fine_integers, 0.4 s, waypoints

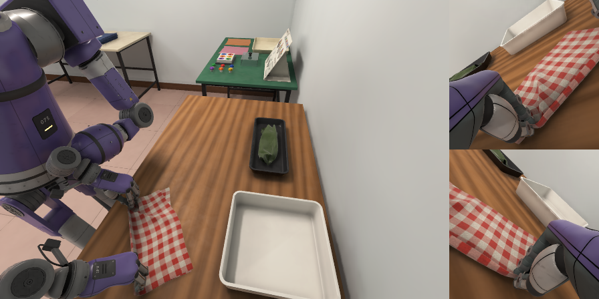R 343 -232 824, 12 8 -99, 84 53 15, 0, tips 15 36 125, 21 49 125, 5 50 126, -13 47 122. L 222 -37 824, 14 3 -99, -97 -21 -14, 0, tips 15 -40 125, 22 -51 126, 3 -48 126, -13 -47 122. Base. Camera 590 -372 1395, -13 74 -66, 99 17 0
34346,-23216,82367,14825,26802,1959,0,1505,3605,12476,2108,4860,12510,456,4952,12572,-1290,4731,12195,22228,-3723,82419,-23557,19008,-1386,0,1503,-3996,12476,2197,-5059,12562,341,-4762,12574,-1255,-4664,12197,0,0,0

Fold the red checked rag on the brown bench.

34325,-23119,82383,14815,26801,1955,6,2108,7742,10209,1821,2507,11227,506,3694,11863,-1290,4812,12194,22257,-3638,82375,-23546,19028,-1384,0,2043,-8092,10054,1848,-2692,11311,549,-3488,11848,-1254,-4703,12157,12,-45,0
